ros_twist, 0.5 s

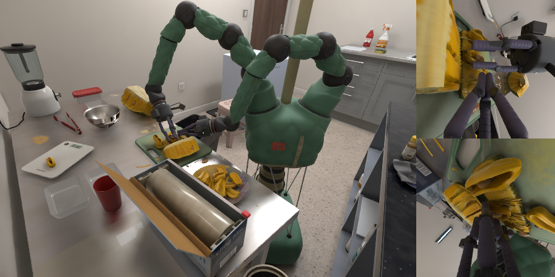R 213 -532 853, 55 45 -71, -55 -44 -71, 30. L 169 -507 850, 0 -96 -28, 0 -28 96, 2. Camera 1059 -299 1381, -85 -7 -53, -9 100 2

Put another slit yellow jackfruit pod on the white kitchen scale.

right_twist: {linear: {x: -0.001, y: -0.001, z: 0.077}, angular: {x: 0.00, y: 0.00, z: 0.00}}
right_gripper: {position: 0.025}
left_twist: {linear: {x: 0.000, y: 0.000, z: -0.005}, angular: {x: 0.00, y: 0.00, z: 0.00}}
left_gripper: {position: 0.000}
